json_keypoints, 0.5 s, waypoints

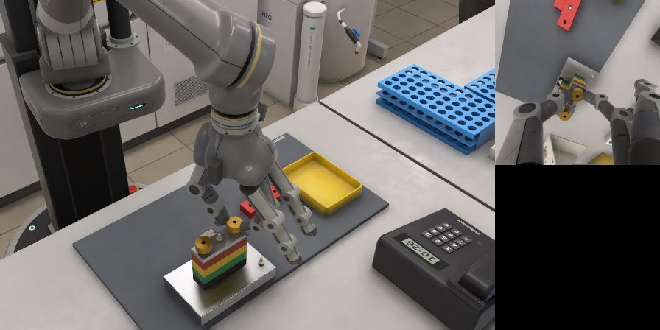R 698 27 134, 0 0 -100, 84 54 0, 19, tips 0 -22 175, 30 107 171, 0 20 177, -30 106 171. Base. Camera 1232 -297 769, -64 41 -65, 53 85 2
{"arm": {"points": [697.7, 27.2, 254.0, 682.0, 16.9, 133.9, 714.6, 37.8, 134.1], "thumb": [0.0, -22.4, 174.7], "index": [30.3, 106.7, 170.9], "middle": [0.0, 19.7, 176.9], "ring": [-30.3, 106.4, 170.6]}, "base": [0.0, 0.0, 0.000]}

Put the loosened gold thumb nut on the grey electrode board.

{"arm": {"points": [698.1, 27.1, 256.8, 693.0, 15.9, 136.8, 703.0, 37.8, 136.8], "thumb": [0.0, -11.9, 170.9], "index": [30.3, 97.5, 174.9], "middle": [0.0, 1.2, 170.0], "ring": [-30.3, 94.6, 176.5]}, "base": [0.1, 0.0, 0.000]}
